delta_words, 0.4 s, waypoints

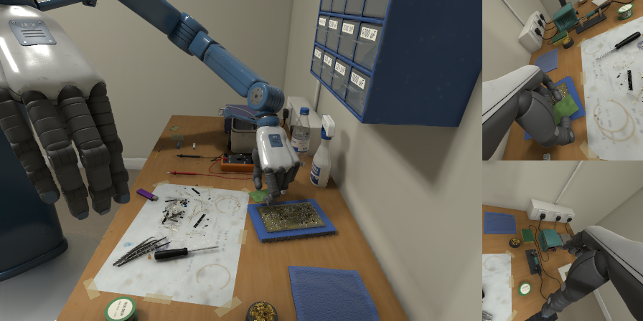R -198 206 359, 0 100 0, 71 0 -70, 136, tips 21 -15 175, 30 148 177, 6 149 178, -18 150 173, -40 147 146. L 83 489 727, -6 100 0, -30 -2 95, 25, tips 23 -34 155, 24 -98 156, 9 -62 94, -14 -59 84, -31 -58 76. Camera 538, 2 46 89, 100 -4 0

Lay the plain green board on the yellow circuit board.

R right 1 down 1 near 1 tipaway 0 L right 66 down 19 near 34 cw 11 tipright 1 close 15t500497499i500503499m500500500r500500500l501500500
